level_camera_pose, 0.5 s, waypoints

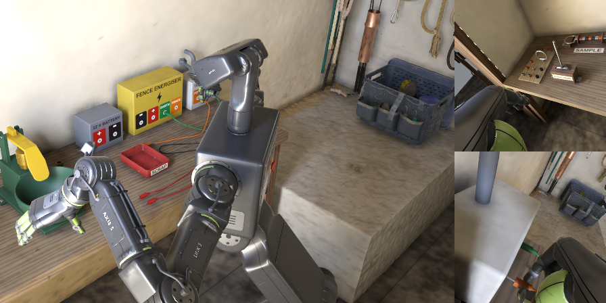R -8 1123 2105, -14 98 17, 67 -3 74, 1, tips 16 34 124, 16 57 125, 6 45 63, -10 43 56, -22 42 51. L -318 858 949, -1 98 17, 99 -1 13, 96, tips 15 12 123, 21 -106 124, 4 -106 125, -13 -107 122, -28 -104 102. Base. Camera 1181, 4 55 84, 100 -8 0
R498781776486598517567497574001t500500500i500500500m500500500r500500500l500500500 L420715487499598517599499513096t500500500i500500500m500500500r500500500l500500500 B500500500

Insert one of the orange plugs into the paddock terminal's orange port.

R496781778486598517567496574000t501508498i501492497l501499501
